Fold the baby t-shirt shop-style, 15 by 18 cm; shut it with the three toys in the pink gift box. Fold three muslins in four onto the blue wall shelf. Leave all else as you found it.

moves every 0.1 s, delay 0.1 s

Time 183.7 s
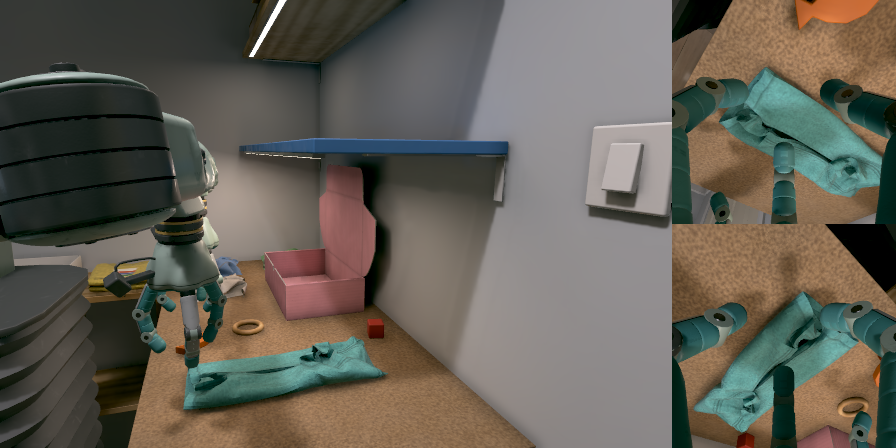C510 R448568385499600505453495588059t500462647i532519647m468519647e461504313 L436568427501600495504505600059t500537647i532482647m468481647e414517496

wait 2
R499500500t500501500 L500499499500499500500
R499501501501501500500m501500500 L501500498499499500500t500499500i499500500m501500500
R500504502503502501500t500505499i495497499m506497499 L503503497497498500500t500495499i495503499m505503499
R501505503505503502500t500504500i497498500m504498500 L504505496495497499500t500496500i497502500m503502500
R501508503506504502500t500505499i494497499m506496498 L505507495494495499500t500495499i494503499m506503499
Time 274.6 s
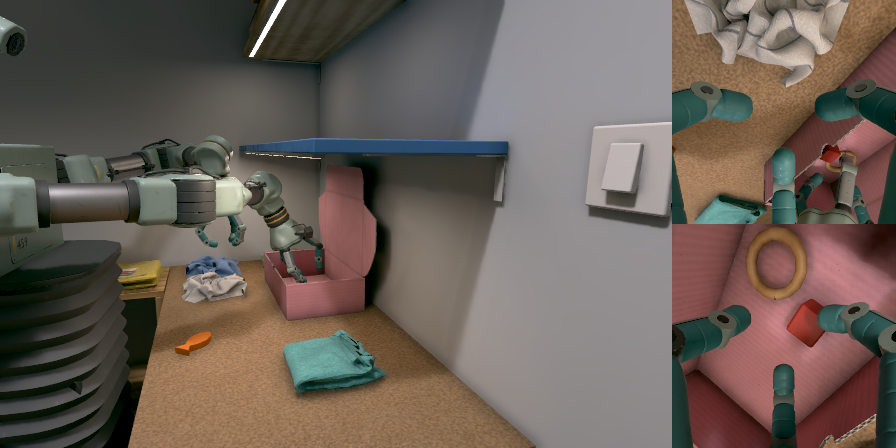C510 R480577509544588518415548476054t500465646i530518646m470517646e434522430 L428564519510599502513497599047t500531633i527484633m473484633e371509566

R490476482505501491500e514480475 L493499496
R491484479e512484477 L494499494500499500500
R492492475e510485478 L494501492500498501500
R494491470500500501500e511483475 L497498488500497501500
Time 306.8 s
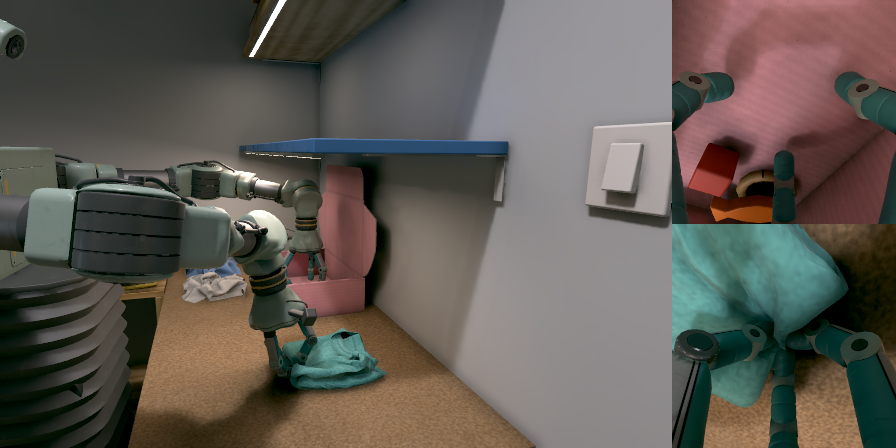C510 R480596419521598505406521475003t500488645i507504643m493504643e448522350 L479592532500600500521500598079t500548647i541476646m459476646e409523537

R498499499500500500500
R499495499500500499500
R500492499
R500489500501500498500
R500488500501500498500
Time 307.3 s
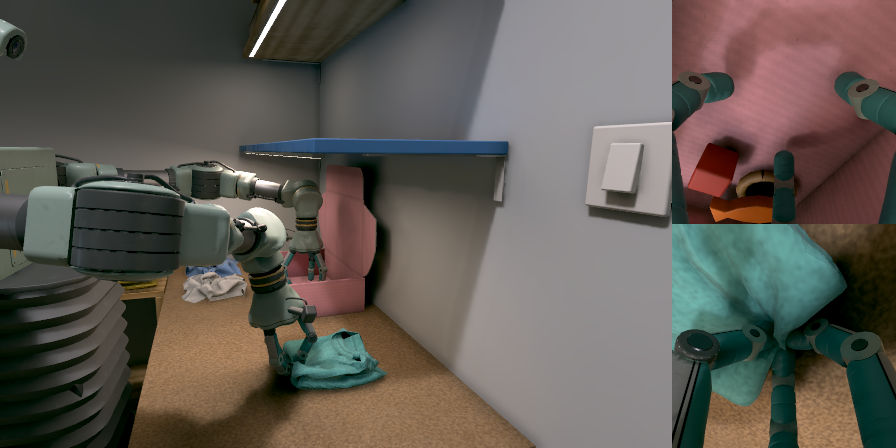C510 R480594419522597505406522475003t500488645i507504643m493504643e448521350 L479592532499600500521500598079t500548647i541476646m459476646e409523537

R500489500501500497500
R501489500
R501490500500500498500
R501492500
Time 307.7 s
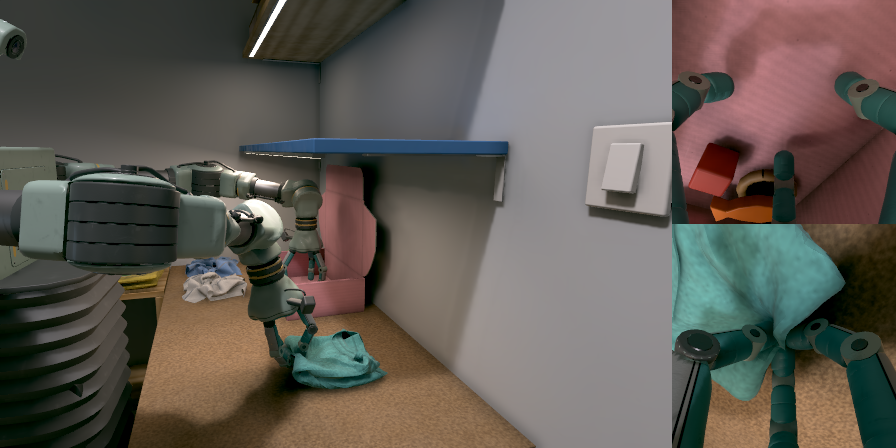C510 R481590419525597506407526475003t500488645i507504643m493504643e447519349 L479592532499600500521500598079t500548647i541476646m459476646e409523537

R500496500500500499500
R499498500
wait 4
R499497500500500499500
R499494500501500498500
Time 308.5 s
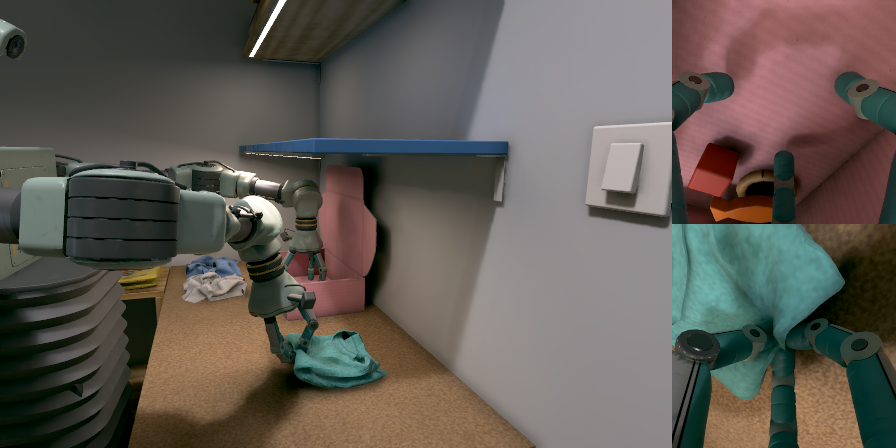C510 R481589419526596506407526475003t500488645i507504643m493504643e447518349 L479592532499600500521500598079t500548647i541476646m459476646e409523537

R499489500501500497500
R499485499501500495500
R499482499501500494500
R499480499502500494500
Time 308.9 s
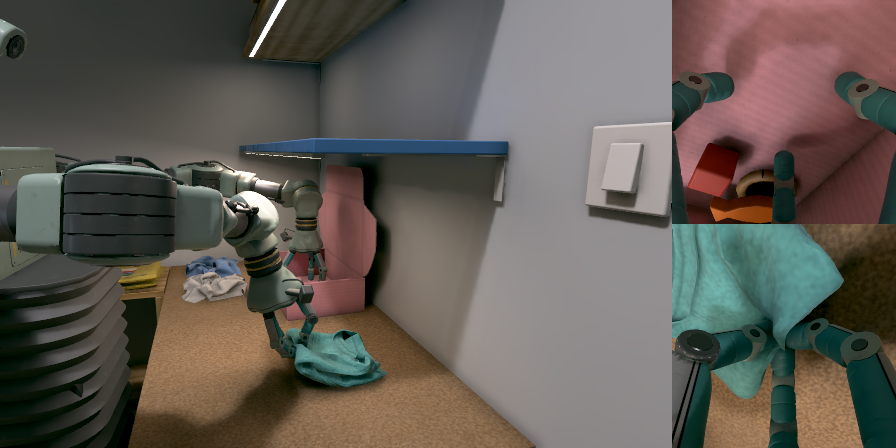C510 R481586419529595507408530475003t500488645i507504643m493504643e447517347 L479592532499600500521500598079t500548647i541476646m459476646e409523537

R500478499502500494500
R500478499501500495500
R499478499501500496500
R499479498501500497500
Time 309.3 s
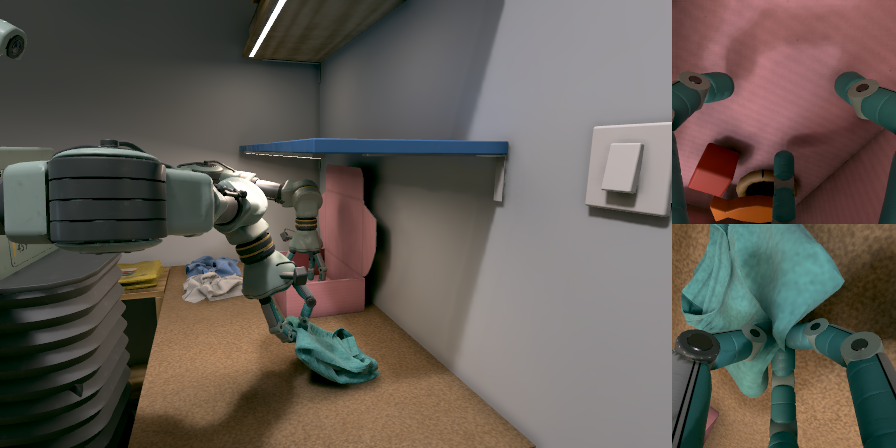C510 R482578419537593509411538476003t500488645i507504643m493504643e446513345 L479592532499600500521500598079t500548647i541476646m459476646e409523537

R498478497
R498477497500500498500
R497477496500500498500
R496477495500500498500
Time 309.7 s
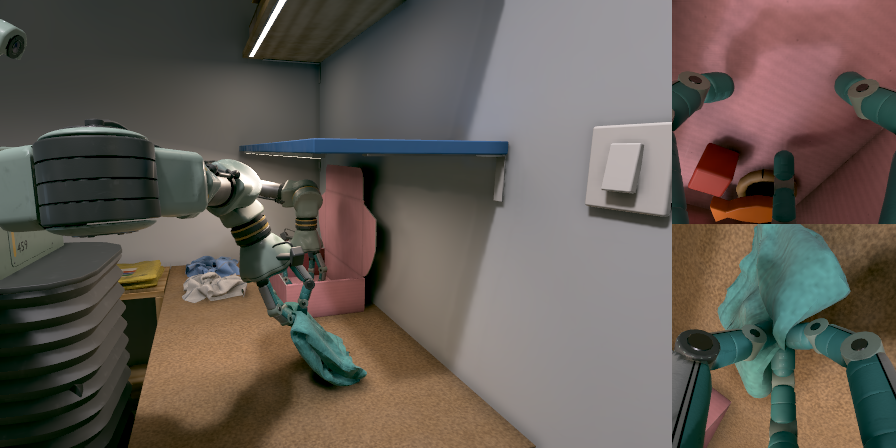C510 R482571418540591509412541476003t500488645i507504643m493504643e445509343 L479592532499600500521500598079t500548647i541476646m459476646e409523537

R496478494
R496479493500500499500
R496481492
R495482492
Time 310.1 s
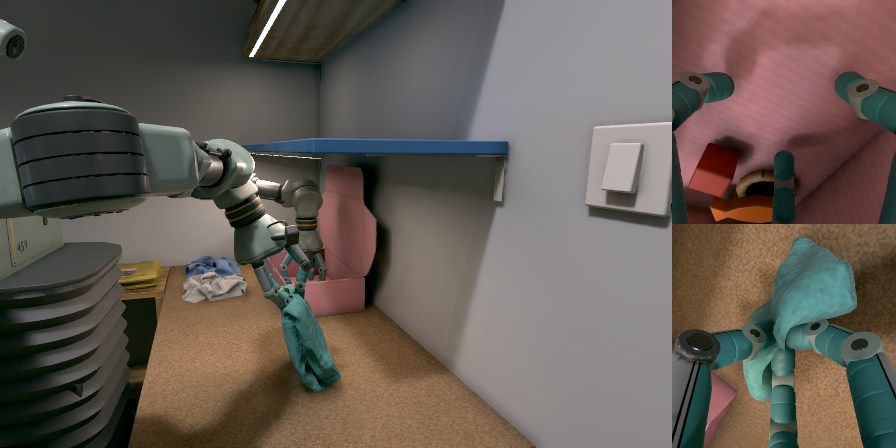C510 R481562416541591509413542476003t500488645i507504643m493504643e443504341 L479592532499600500521500598079t500548647i541476646m459476646e409523537

R495484491
R495485489500501501500
R494487487500501503500
R494486486500502504500
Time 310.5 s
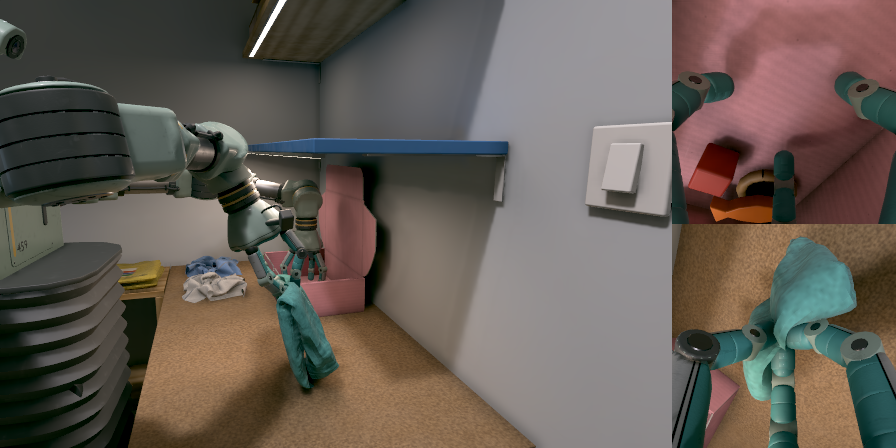C510 R479556412541591509412542477003t500488645i507504643m493504643e440500337 L479592532499600500521500598079t500548647i541476646m459476646e409523537

R493487484500502505500
R493487482500503506500
R492488481500503507500
R492489481499503508500
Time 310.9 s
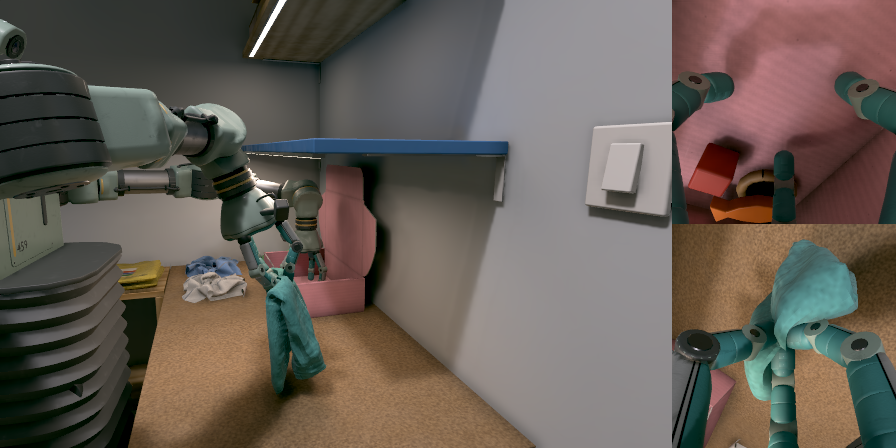C510 R477552406536593508409537479003t500488645i507504643m493504643e438499333 L479592532499600500521500598079t500548647i541476646m459476646e409523537

R492490481499503508500
R492491481499504508500
R491492481499504508500
R491492481499504507500
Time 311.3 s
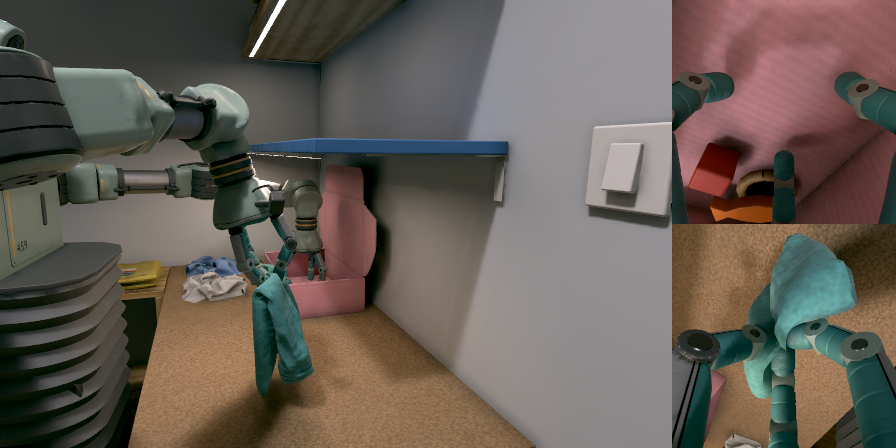C510 R473549398525597506405525484003t500488645i507504643m493504643e434496328 L479592532499600500521500598079t500548647i541476646m459476646e409523537

R491493482499505507500
R491494483499505507500
R491494483499505508500
R491494483499506508500
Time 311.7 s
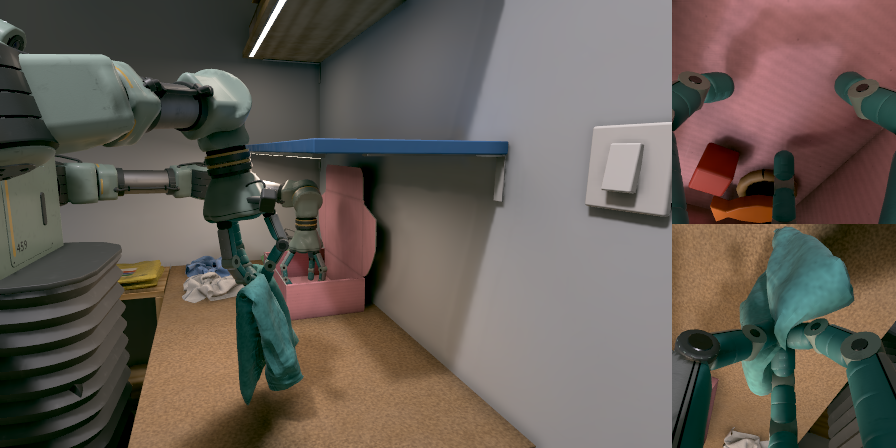C510 R471547392517598504402517489003t500488645i507504643m493504643e432496325 L479592532499600500521500598079t500548647i541476646m459476646e409523537

R490495483499507508500
R490496483498507508500
R491496484498507507500
R492496487499506506500
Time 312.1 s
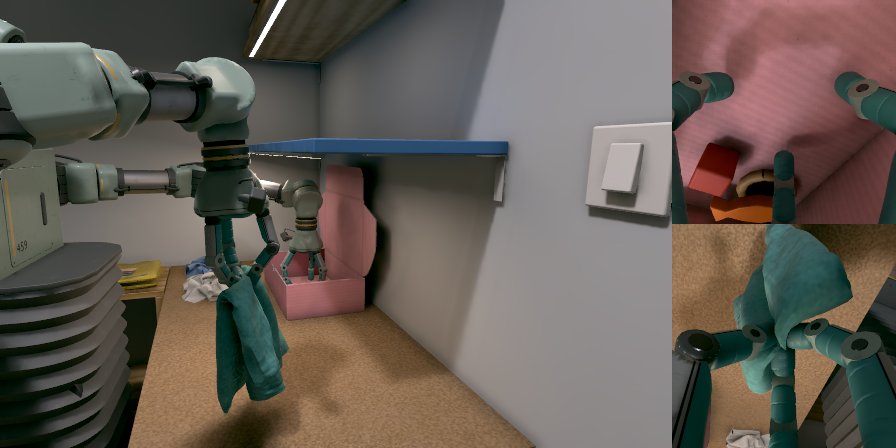C510 R467545385506600502400506497003t500488645i507504643m493504643e429495323 L479592532499600500521500598079t500548647i541476646m459476646e409523537

R493497490499504505500
R495498494499503503500
R497499497
hold
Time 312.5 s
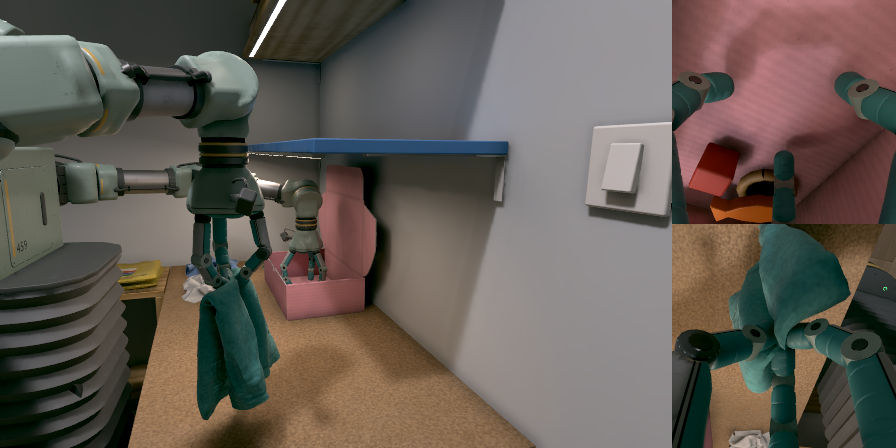C510 R464545381500600500400500503003t500488645i508504643m493504643e428495321 L479592532499600500521500598079t500548647i541476646m459476646e409523537

hold
hold
hold
hold
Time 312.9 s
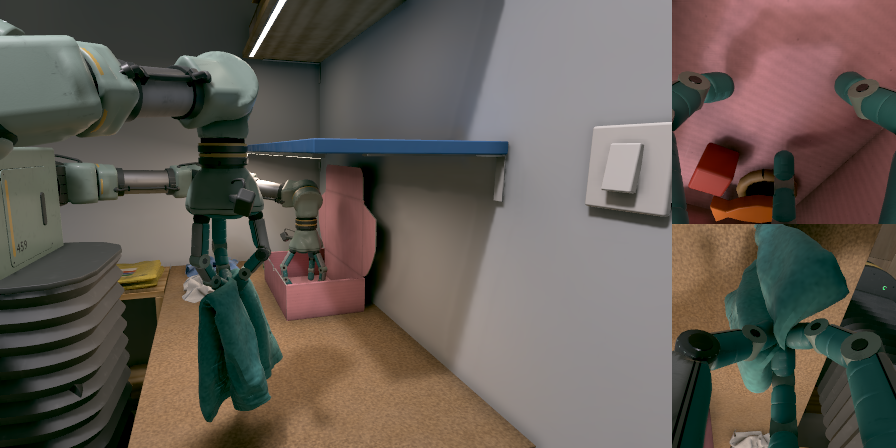C510 R464545381500600500400500504003t500488645i508504643m493504643e428495321 L479592532499600500521500598079t500548647i541476646m459476646e409523537

hold
R499498501
hold
hold
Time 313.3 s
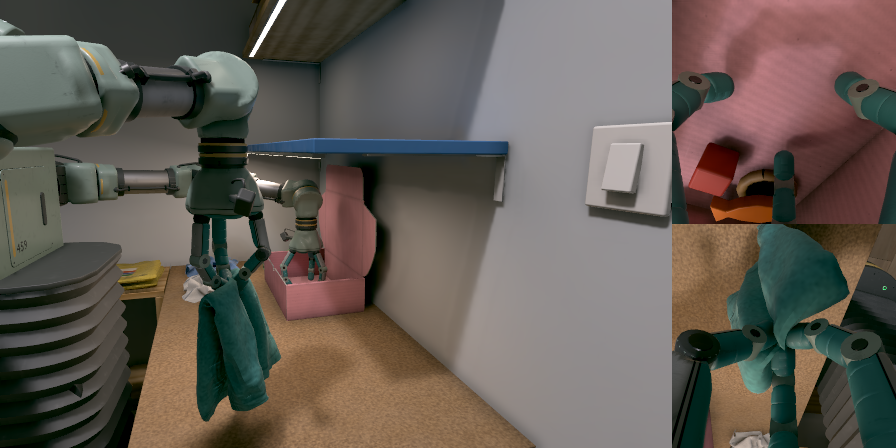C510 R464545381500600500400500504003t500488645i508504643m493504643e428495321 L479592532499600500521500598079t500548647i541476646m459476646e409523537

hold
hold
hold
hold
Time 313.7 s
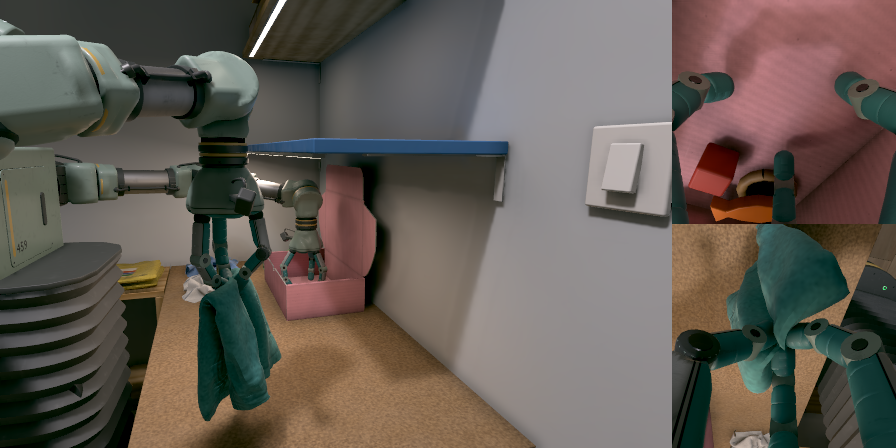C510 R464545381500600500400500504003t500488645i508504643m493504643e428495321 L479592532499600500521500598079t500548647i541476646m459476646e409523537

hold
hold
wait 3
L498500500
L498501500
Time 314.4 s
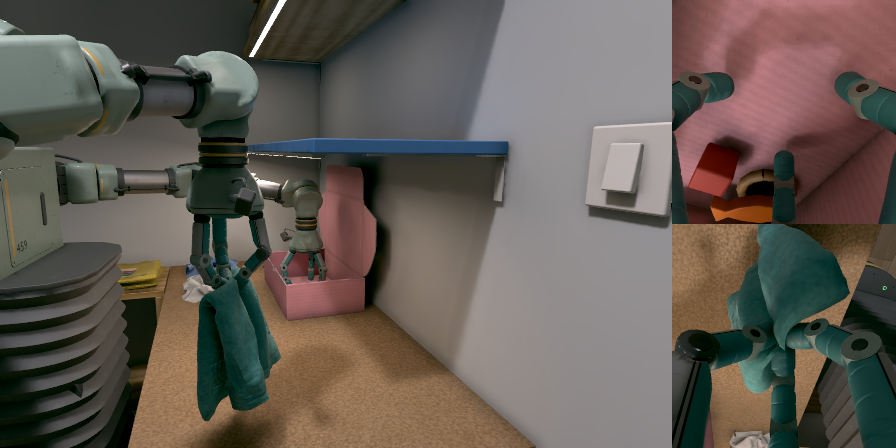C510 R464545381500600500400500504003t500488645i508504643m493504643e428495321 L479592532499600500521500598079t500548647i541476646m459476646e409523537

L498502500
hold
L499501500
L499501500
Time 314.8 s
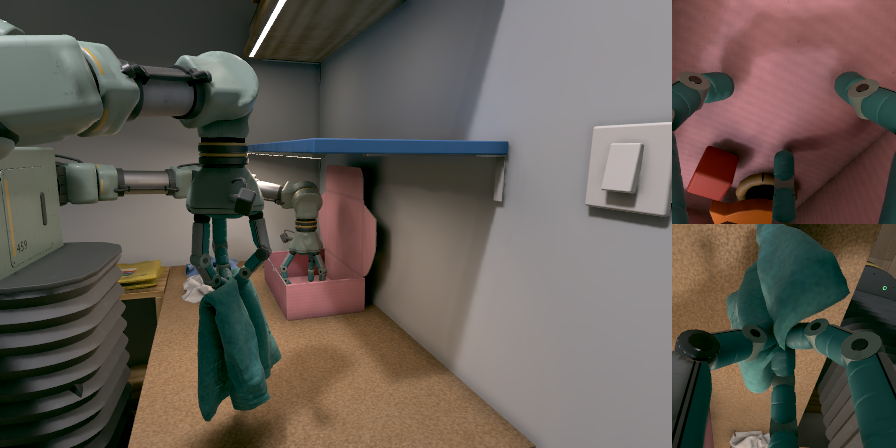C510 R464545381500600500400500504003t500488645i508504643m493504643e428495321 L479593532499600500521500598079t500548647i541476646m459476646e409523537

L498502500
L498501500
L498501500
L498501500
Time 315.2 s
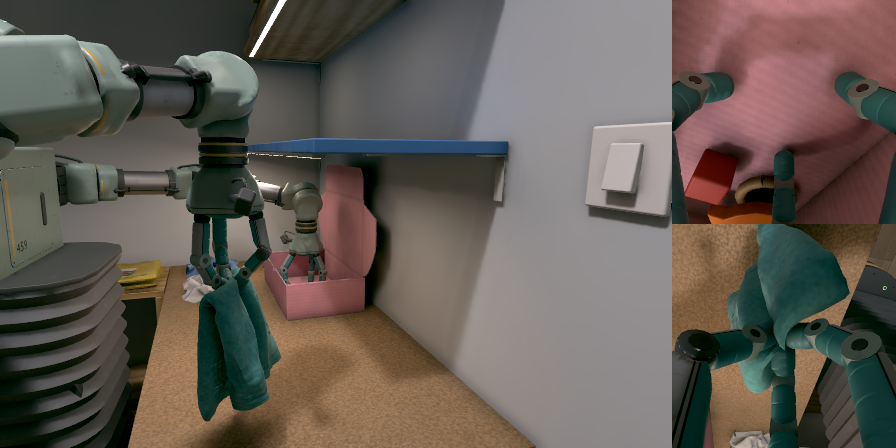C510 R464545381500600500400500504003t500488645i508504643m493504643e428495321 L479594532500600500521500598079t500548647i541476646m459476646e409524537

L498502500
L498499500m499499501
hold
hold
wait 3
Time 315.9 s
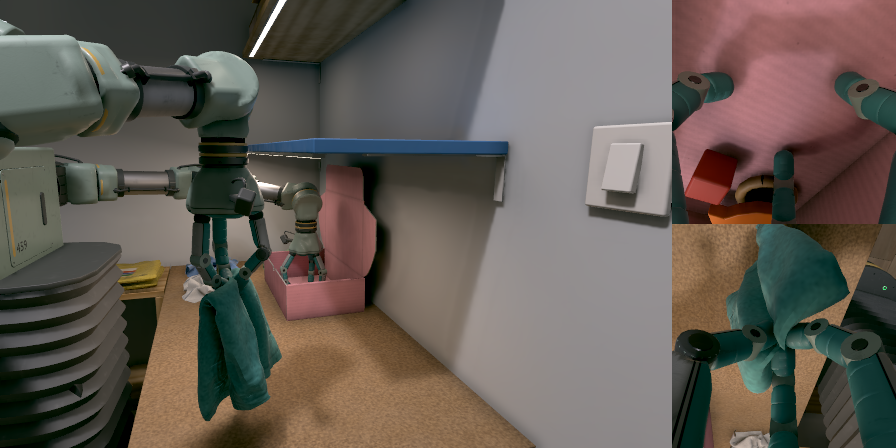C510 R464545381500600500400500504003t500488645i508504643m493504643e428495321 L479594532500600500521500598080t500548647i541476646m459476647e409524537

Lm499500500
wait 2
L499500500
L499501500
hold
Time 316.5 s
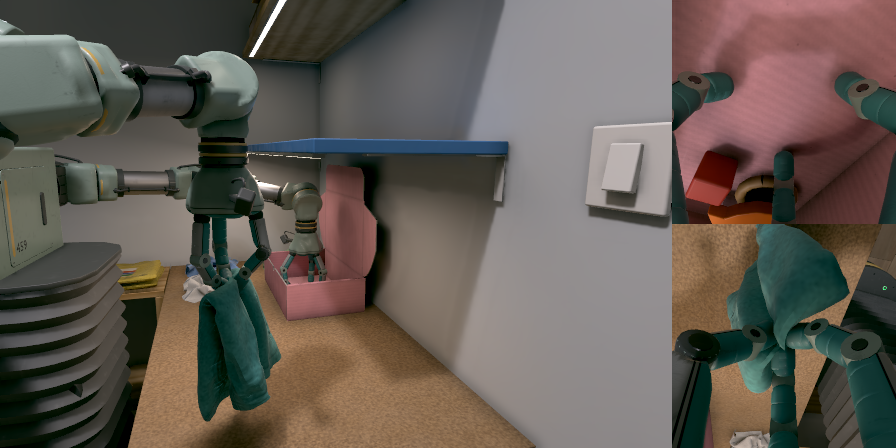C510 R464545381500600500400500504003t500488645i508504643m493504643e428495321 L479594532500600500521500598080t500548647i541476646m458476647e409524537

L498501500
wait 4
L499501498
L499501495i501500501
L500501491
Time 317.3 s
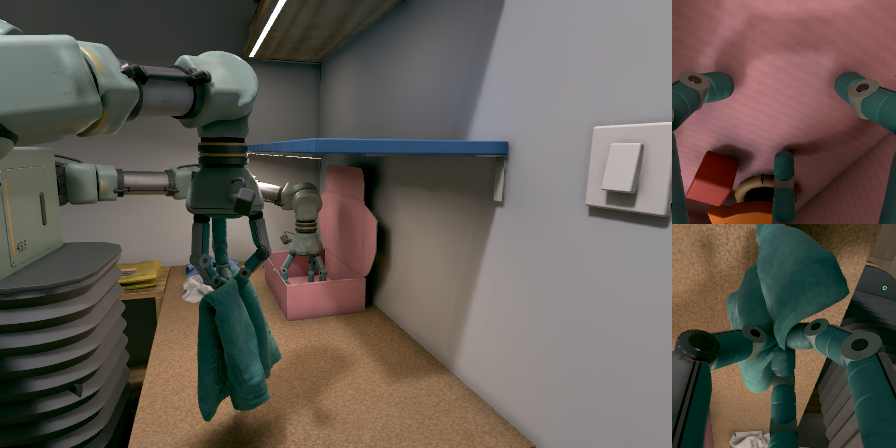C510 R464545381500600500400500504003t500488645i508504643m493504643e428495321 L479594531500600500521500598079t500548647i541477646m459476646e409524537

L501501487i501499501
L502501483
L503501480i500497500
L503501479i500496500m499498501
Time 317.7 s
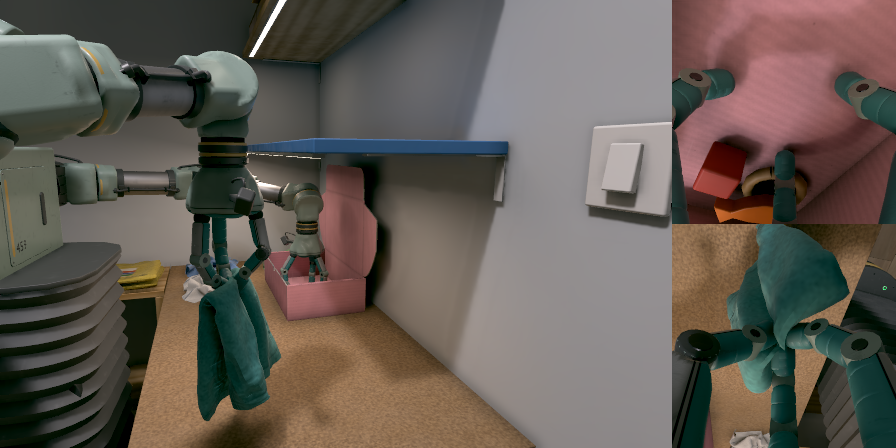C510 R464545381500600500400500504003t500488645i508504643m493504643e428495321 L480594526499600500521500598079t500548647i542478647m459477646e411524534

L503501479i499496500
L502501480m498497501
L502501480
L502501480m497496501
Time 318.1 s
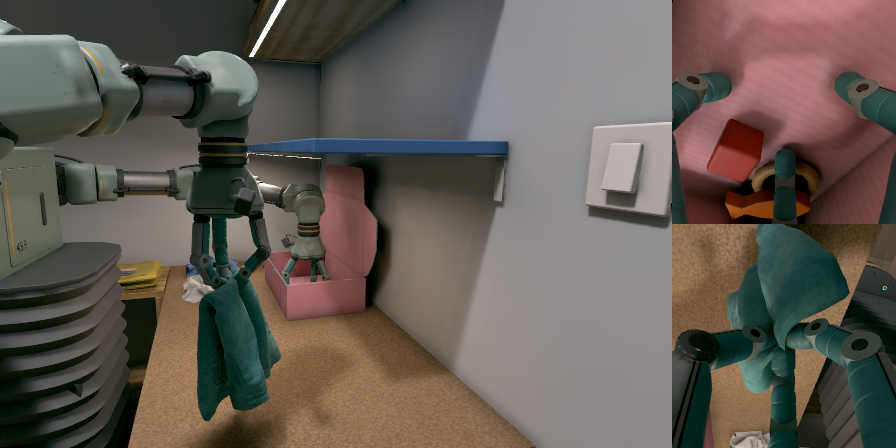C510 R464545381500600500400500504003t500488645i508504643m493504643e428495321 L482594520500600500520500598079t500548647i542475647m460478647e412524532

L502501479m497495500
L502501479i499500500
L501501479i500501500m497495500
L501501479m497496500
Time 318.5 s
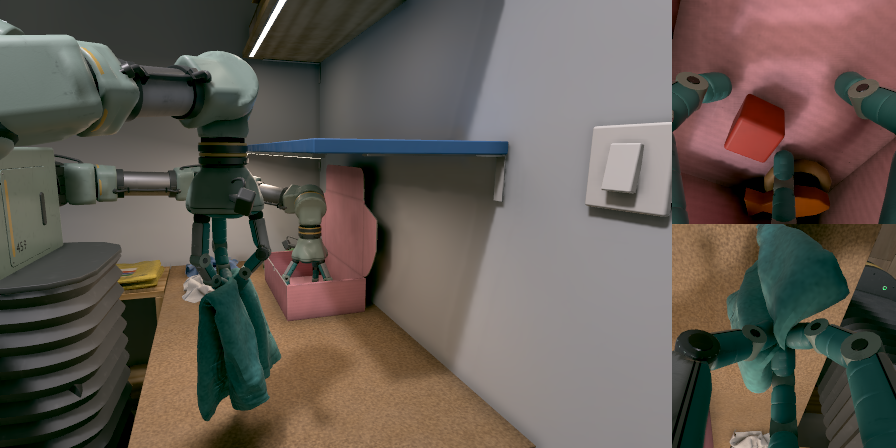C510 R464545381500600500400500504003t500488645i508504643m493504643e428495321 L483594512500600500520500598080t500548647i542475647m459476646e414524529

L500501479
L500501479
L500501479m498498501
L500501480
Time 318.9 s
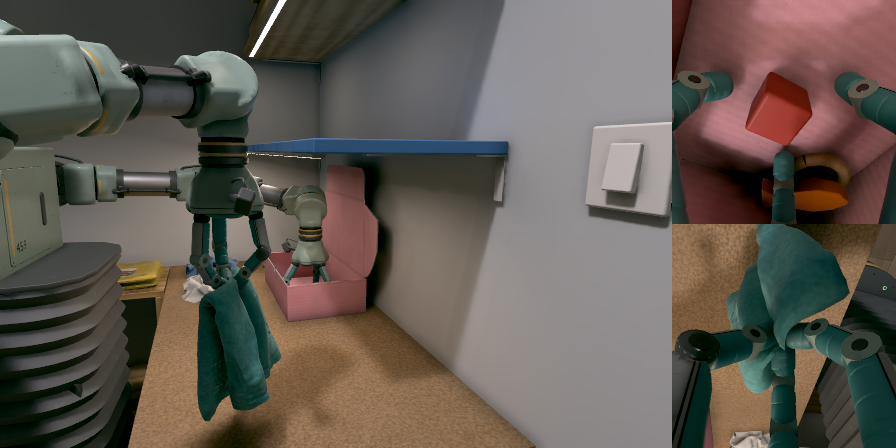C510 R464545381500600500400500504003t500488645i508504643m493504643e428495321 L484594505500600500520500598080t500548647i542476647m458476646e416524525

L500501483
L499502486
L499502490m497495500
hold
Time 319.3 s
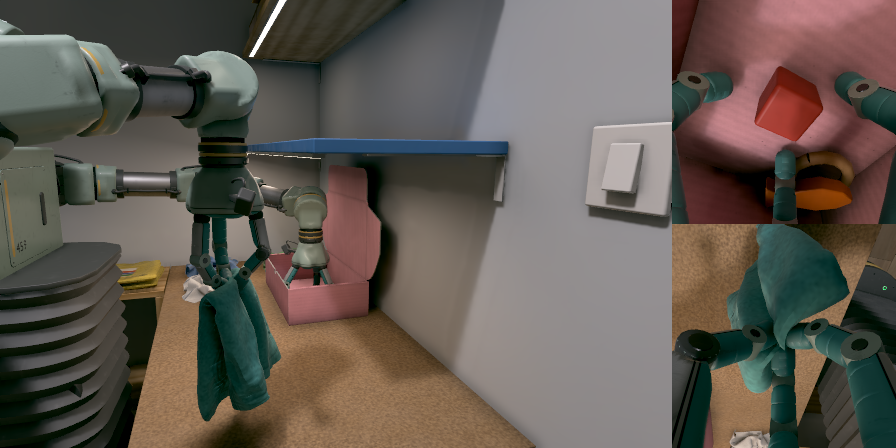C510 R464545381500600500400500504003t500488645i508504643m493504643e428495321 L484594500500600500520500598079t500548647i541476647m459478647e417524523

hold
Lm497494500
hold
Li501501500
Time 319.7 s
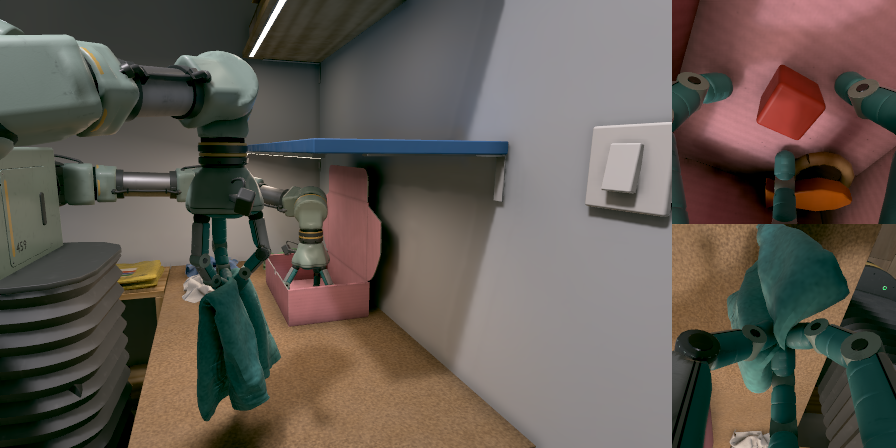C510 R464545381500600500400500504003t500488645i508504643m493504643e428495321 L484594499500600500520500598080t500548647i541475647m458476647e418525522

hold
hold
Li501502500
Lm499496500
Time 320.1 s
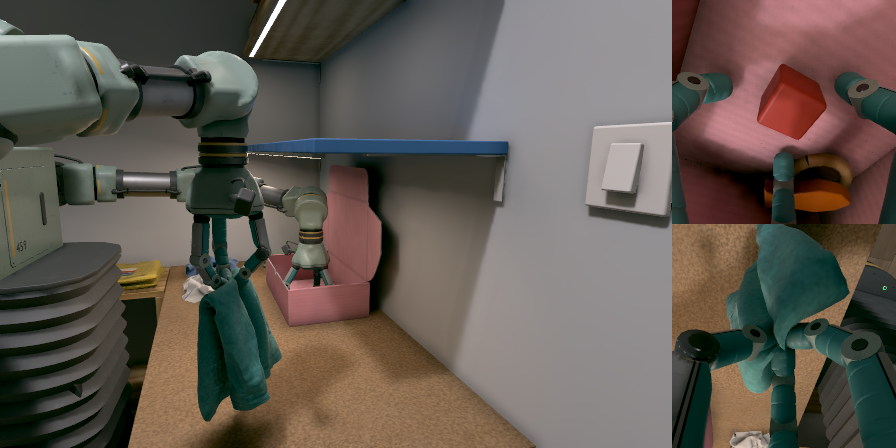C510 R464545381500600500400500504003t500488645i508504643m493504643e428495321 L484594499500600500520500598081t500548647i541475646m457475647e418525522

Lm499497500
hold
Lm500498501
L498500500
L498498501m501499501
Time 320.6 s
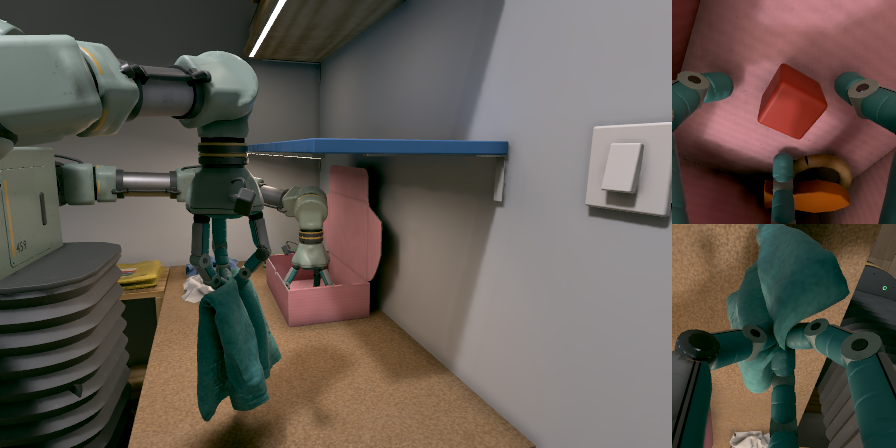C510 R464545381500600500400500504003t500488645i508504643m493504643e428495321 L484594499500600500520500598081t500548647i542476646m457474647e418525522

L499493502
L500488502i500499500m501501500
L501483501m501502500
L501481501500499500500m501503499
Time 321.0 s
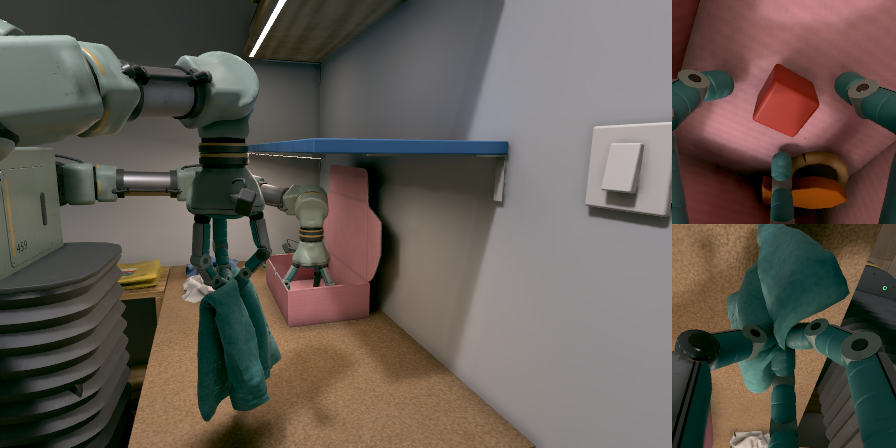C510 R465545381499600500400499504003t500488645i508504643m493504643e428495321 L485593499499600500521500598081t500548647i542477646m458473647e418523522

L502480501500494498500
L503480500501489497500
L503482499501484496500
L503485497500481496500
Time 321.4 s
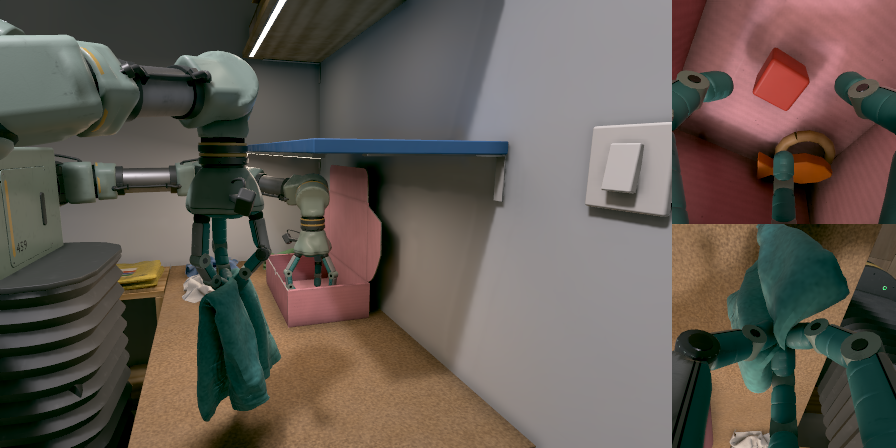C510 R464545381500600500400500504003t500488645i508504643m493504643e428495321 L486585500502600501511499599080t500548647i542476646m459476646e418518522

L503491496499481497500
L504495494499484499500
L505498489499486500500
L505499485500487500500
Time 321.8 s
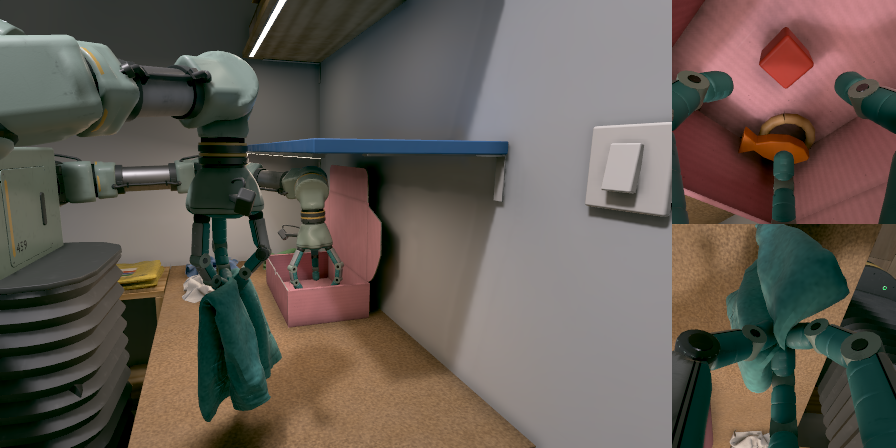C510 R464545381500600500400500504003t500488645i508504643m493504643e428495321 L488582498505600501490499600080t500548647i542476646m459476646e418518521

L505499483500488500500
L504499482499490499500
L503499486499492499500
L502499490500495500500
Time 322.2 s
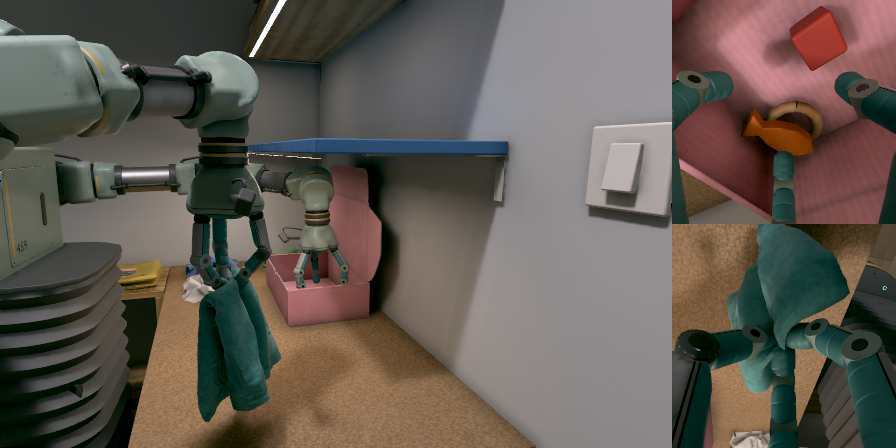C510 R464545381500600500400500504003t500488645i508504643m493504643e428495321 L491582492504600501474500597080t500548647i542476646m459476646e421518515

L500499495500497500500
hold
hold
hold
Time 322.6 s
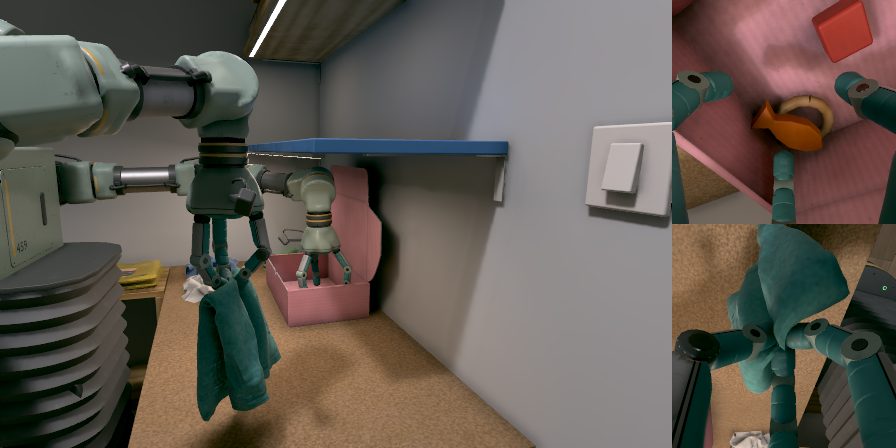C510 R464545381500600500400500504003t500488645i508504643m493504643e428495321 L491582489504600501469500595080t500548647i542476646m459476646e422519512

hold
hold
hold
L498498502
